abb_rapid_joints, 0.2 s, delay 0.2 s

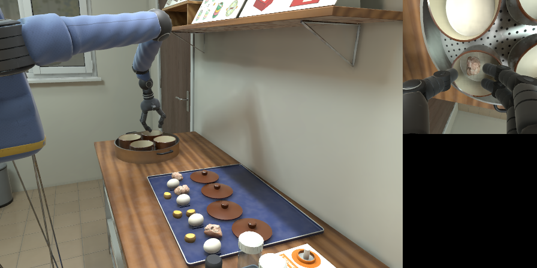R joints 101 -6 -121 77 -56 6 14, 842 237 128, 21 5 -98, -93 33 -18, 42, tips 0 -33 177, 15 32 178, -15 32 179. Torso joints 794. Base. Camera -81 -1188 599, 64 71 -29, 74 -67 2
MoveAbsJ [101.0,-6.3,-121.2,76.7,-56.4,5.9,14.3], vmax, fine, tool0;
g_MoveTo 42.1;
Set_thumb [0.0,-32.8,176.8];
Set_index [15.2,31.7,178.2];
Set_middle [-15.2,32.0,178.6];
Set_torso [794.2];
Set_base [0.0,0.0,0.0];

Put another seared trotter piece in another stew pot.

MoveAbsJ [103.8,3.1,-121.6,89.6,-56.7,4.8,15.9], vmax, fine, tool0;
Set_thumb [0.0,-32.9,176.7];
Set_index [15.2,32.0,178.1];
Set_middle [-15.2,31.5,178.5];
Set_torso [788.1];
Set_base [0.0,0.1,0.0];
